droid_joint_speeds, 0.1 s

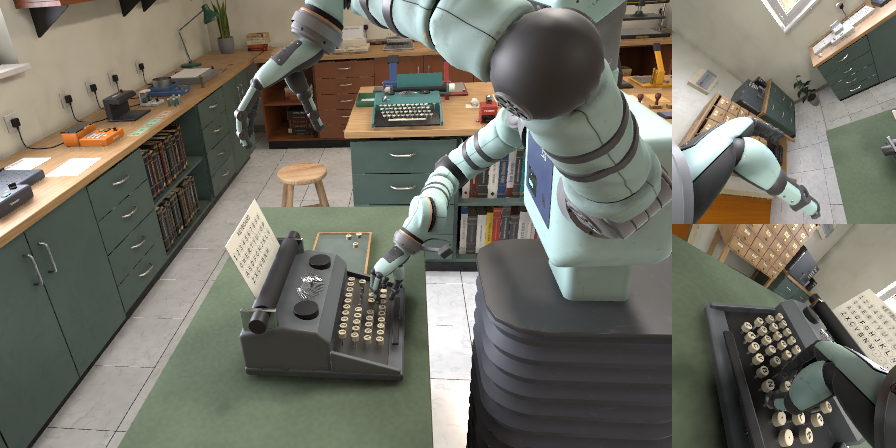R joints 33 42 -62 127 36 -80 74, 359 -52 75, 10 6 -99, 83 54 12, 11, tips 13 23 105, 13 56 106, 5 37 59. L joints 138 72 -99 97 134 -115 115, 469 240 544, 0 0 -100, -87 -50 0, 81, tips 13 10 103, 18 -89 104, 3 -90 105. Torso joints 320. Base. Camera 306 888 746, 14 -88 -46, -99 -12 -7

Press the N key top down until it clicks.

[0.06, 0.08, -0.01, 0.04, 0.21, -0.08, 0.03, 0.86, 0.000, 0.000, 0.000, 0.000, 0.000, 0.000, 0.000, 0.000, 0.000, 0.00, 0.00, 0.00, -0.01, 0.00, -0.01, 0.00, 0.00, 0.000, 0.000, 0.000, 0.000, 0.000, 0.000, 0.000, 0.000, 0.000, -0.002, 0.000, 0.000, 0.00]
